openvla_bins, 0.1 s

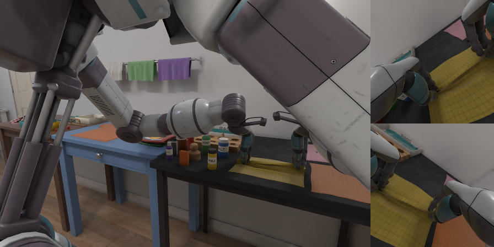R 411 142 728, 2 98 21, 47 -19 86, 0, tips 22 51 154, 30 69 154, 5 62 154. L 247 144 821, 3 97 22, -49 21 -85, 0, tips 21 -41 153, 30 -58 154, 6 -58 154. Base. Camera 1120, -1 -98 -21

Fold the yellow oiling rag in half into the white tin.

127 126 127 128 128 128 0 128 128 128 128 128 128 128 128 128 128 124 127 128 128 128 0 128 128 128 128 128 128 128 128 128 128 128 128
